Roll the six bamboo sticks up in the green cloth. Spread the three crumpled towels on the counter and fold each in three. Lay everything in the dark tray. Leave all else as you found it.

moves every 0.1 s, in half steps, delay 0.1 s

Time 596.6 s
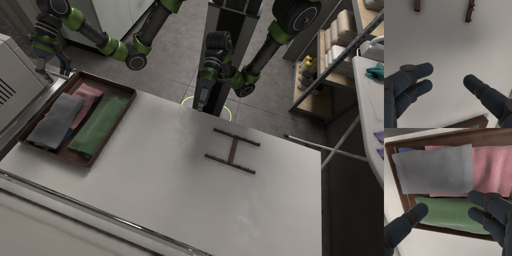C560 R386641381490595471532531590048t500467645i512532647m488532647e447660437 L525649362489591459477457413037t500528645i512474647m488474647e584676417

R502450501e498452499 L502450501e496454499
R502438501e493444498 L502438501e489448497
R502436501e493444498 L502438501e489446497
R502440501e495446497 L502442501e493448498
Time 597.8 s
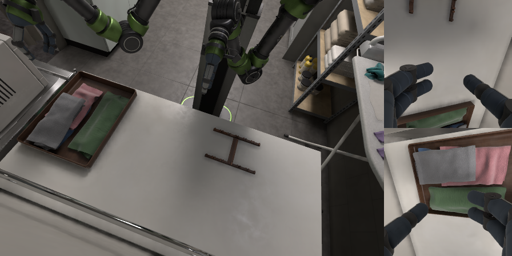C560 R386613381490595471532531590048t500467645i512532647m488532647e446632436 L525622362489591459477458413037t500528645i512474647m488474647e582649417

R502450501e500450500 L502450501e500450500
R502456501e505454503 L502456501e507452502
R504466501e507462504 L502468501e514460505
hold
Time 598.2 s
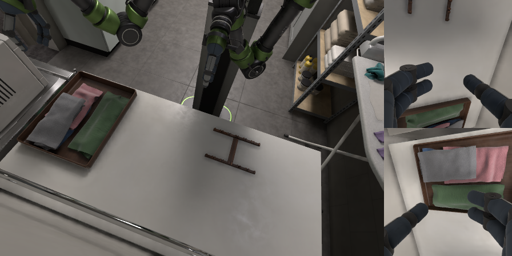C560 R386605381490595471532531590048t500467645i512532647m488532647e447624436 L525613362489590459477457413037t500528645i512474647m488474647e583641417

hold
R502498501
L502498501
hold
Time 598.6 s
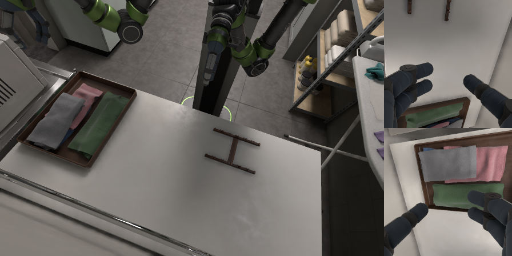C560 R386605381490595471532530590048t500467645i512532647m488532647e447623437 L525613362489591459476458413037t500528645i512474647m488474647e584640417

hold
hold
hold
hold
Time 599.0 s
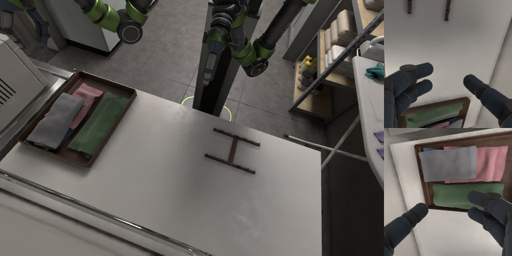C560 R386605381490595471532531590048t500467645i512532647m488532647e447623437 L525613362489591459477457413037t500528645i512474647m488474647e584640417

hold
hold
hold
hold
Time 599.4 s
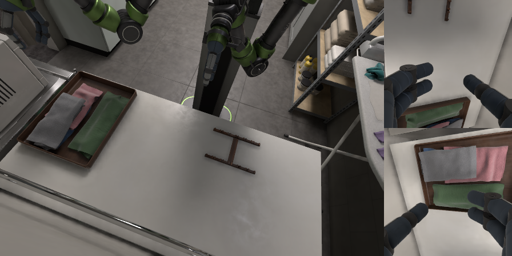C560 R386605381490595471532531590048t500467645i512532647m488532647e447623437 L525613362489591459477458413037t500528645i512474647m488474647e584640417

done
